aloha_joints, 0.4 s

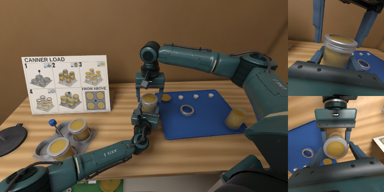R joints 81 51 -81 97 85 -93 73, 480 -260 160, -1 0 -100, 47 88 -1, 81. L joints 55 -12 -101 65 -47 -47 -67, 493 -271 112, 76 -65 0, -65 -76 0, 67. Torso joints 469. Base. Head -27 40. Camera 105 -39 546, 68 -35 -65, -46 -89 0
[0.951, -0.207, -1.771, 1.131, -0.824, -0.816, -1.177, 0.61, 1.422, 0.897, -1.420, 1.695, 1.492, -1.624, 1.276, 0.74, 0.469, 0.000, 0.000, 0.000, -0.478, 0.704]

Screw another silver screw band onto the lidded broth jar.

[0.951, -0.207, -1.771, 1.132, -0.825, -0.817, -1.177, 0.52, 1.429, 0.905, -1.435, 1.706, 1.492, -1.614, 0.420, 0.74, 0.470, 0.000, 0.000, 0.000, -0.476, 0.704]
